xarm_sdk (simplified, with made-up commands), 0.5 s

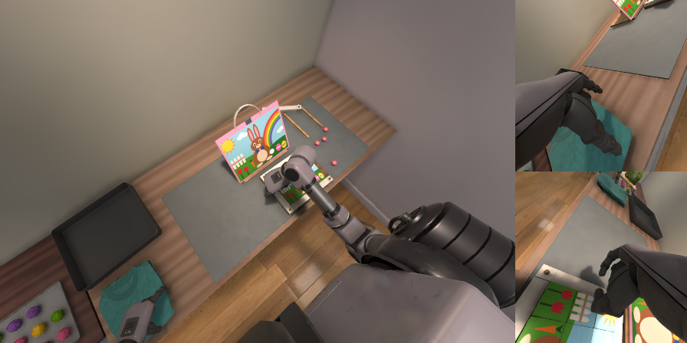R 318 -231 72, -1 -13 -99, 24 96 -13, 13, tips 16 27 109, 23 66 109, 5 44 74, -11 40 66, -27 38 59. L 260 329 94, -1 0 -100, -85 53 1, 70, tips 16 11 123, 26 -105 125, 5 -43 74, -11 -39 66, -27 -38 59. Base. Head -39 69. Camera 203 -36 828, 28 -23 -93, -63 -77 0
right.set_servo_cartesian([318.4, -231.0, 72.4, -172.8, 1.2, 166.3])
right.set_gripper_position(113)
right.move_thumb(15.7, 27.1, 108.8)
right.move_index(22.6, 65.9, 109.4)
right.move_middle(5.0, 43.8, 73.8)
right.move_ring(-11.3, 40.1, 65.6)
right.move_little(-27.1, 37.9, 59.0)
left.set_servo_cartesian([259.6, 329.3, 94.2, 179.4, -0.3, -121.7])
left.set_gripper_position(616)
left.move_thumb(15.8, 10.5, 123.3)
left.move_index(25.8, -104.6, 124.7)
left.move_middle(5.0, -43.5, 74.0)
left.move_ring(-11.3, -39.5, 65.6)
left.move_little(-27.0, -37.6, 59.2)
base.move(0.0, 0.0, 0.0)
head.move(-39.4, 68.7)

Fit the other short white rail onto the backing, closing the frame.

right.set_servo_cartesian([296.8, -268.4, 85.5, -175.6, 1.8, 149.5])
right.set_gripper_position(118)
right.move_thumb(15.8, 27.0, 108.8)
right.move_index(22.6, 65.7, 109.3)
right.move_middle(5.0, 43.9, 73.5)
right.move_ring(-11.4, 40.4, 65.7)
right.move_little(-27.5, 38.2, 59.0)
left.set_gripper_position(630)
left.move_thumb(15.4, 12.1, 122.7)
left.move_index(26.4, -105.2, 124.5)
left.move_middle(5.0, -43.0, 73.8)
left.move_ring(-11.3, -39.3, 65.6)
left.move_little(-26.9, -37.6, 59.4)
